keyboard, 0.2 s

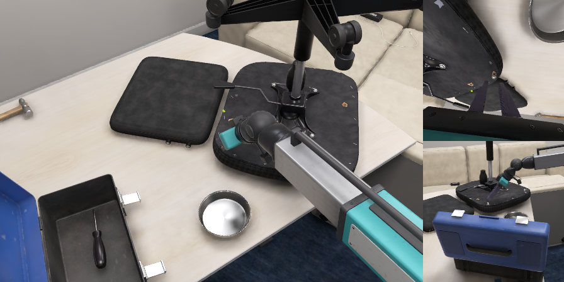R 10 948 815, -32 79 53, -86 0 -51, 29. Camera 1070, -3 76 65, 100 3 0

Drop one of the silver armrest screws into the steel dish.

> a1 f7 w2 x3
